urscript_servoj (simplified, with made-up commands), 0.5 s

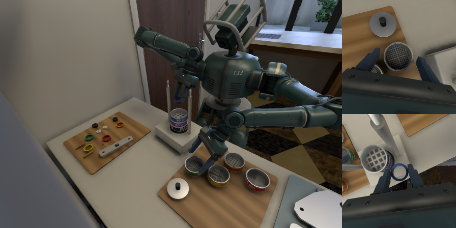R joints 141 39 -103 136 -72 90 116, 322 -154 177, 40 -19 -89, -43 -90 0, 41. L joints 99 34 -98 103 -100 54 30, 534 35 68, 42 -40 -81, -69 -72 -1, 87. Torso joints 242. Base. Camera 914 168 573, -69 -43 -59, -50 86 -4
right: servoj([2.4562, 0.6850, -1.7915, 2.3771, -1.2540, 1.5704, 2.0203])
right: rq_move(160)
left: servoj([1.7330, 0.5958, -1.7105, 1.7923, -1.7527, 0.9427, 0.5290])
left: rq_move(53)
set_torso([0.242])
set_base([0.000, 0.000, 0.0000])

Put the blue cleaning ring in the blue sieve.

right: servoj([2.3519, 0.5653, -1.8297, 2.2379, -1.4897, 1.4932, 1.8782])
right: rq_move(175)
